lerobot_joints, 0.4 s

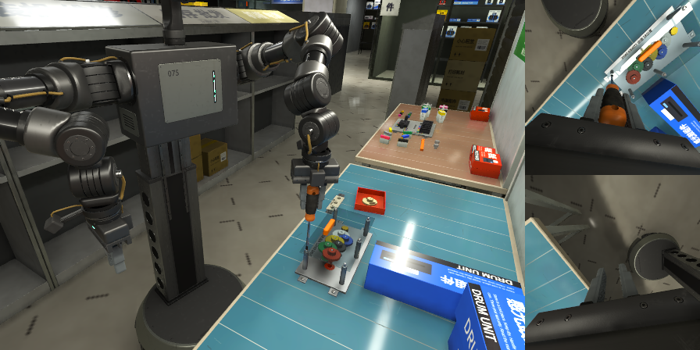R joints 105 62 -118 128 -74 -3 -117, 390 -390 180, 0 0 -100, -100 0 0, 24. L joints 111 -3 -129 79 -55 29 -49, 572 47 228, -2 2 -100, 66 75 0, 32. Torso joints 806. Base. Camera 979 -535 661, -64 63 -45, 70 72 2
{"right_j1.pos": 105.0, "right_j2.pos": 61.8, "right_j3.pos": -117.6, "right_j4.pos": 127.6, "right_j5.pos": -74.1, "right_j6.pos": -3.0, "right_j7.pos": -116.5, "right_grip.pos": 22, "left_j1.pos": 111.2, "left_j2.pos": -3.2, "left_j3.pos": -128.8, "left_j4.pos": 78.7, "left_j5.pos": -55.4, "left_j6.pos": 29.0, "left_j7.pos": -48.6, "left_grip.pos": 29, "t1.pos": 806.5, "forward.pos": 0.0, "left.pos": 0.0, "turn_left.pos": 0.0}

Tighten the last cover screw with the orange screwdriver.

{"right_j1.pos": 105.0, "right_j2.pos": 61.8, "right_j3.pos": -117.7, "right_j4.pos": 127.4, "right_j5.pos": -74.1, "right_j6.pos": -3.0, "right_j7.pos": -116.7, "right_grip.pos": 22, "left_j1.pos": 111.9, "left_j2.pos": -3.5, "left_j3.pos": -129.9, "left_j4.pos": 79.9, "left_j5.pos": -53.5, "left_j6.pos": 28.0, "left_j7.pos": -102.4, "left_grip.pos": 1, "t1.pos": 806.5, "forward.pos": 0.0, "left.pos": 0.0, "turn_left.pos": 0.0}
